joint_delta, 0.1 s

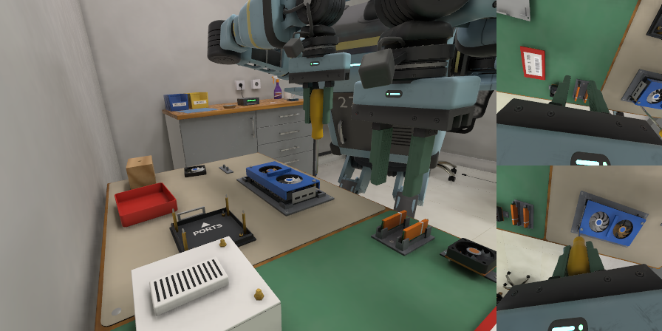R joints 131 16 -88 104 103 -93 80, 425 -11 194, 0 0 -100, 16 -99 0, 27. L joints 119 32 -83 84 -91 97 -148, 579 176 146, 0 -1 -100, -35 -94 1, 33. Torso joints 382. Base. Camera 912 239 274, -69 -65 -32, -67 74 -6

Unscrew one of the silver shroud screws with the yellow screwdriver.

R493501496503493504496473 B500500500
